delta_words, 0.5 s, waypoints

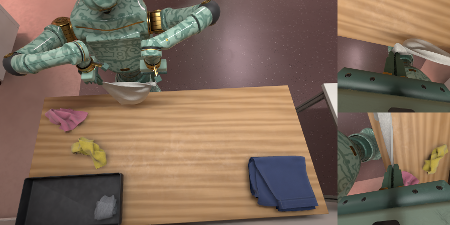R -328 780 460, 8 100 0, 5 -1 -100, 3. L -67 780 475, 0 100 0, -100 0 -4, 3. Base. Camera 1108, 0 93 36, 100 0 0

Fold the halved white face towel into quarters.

R left 1 up 1 near 1 tipaway 0 close 1 L right 3 away 1 tipnear 5 cw 15 tipright 5 close 3 B500500500
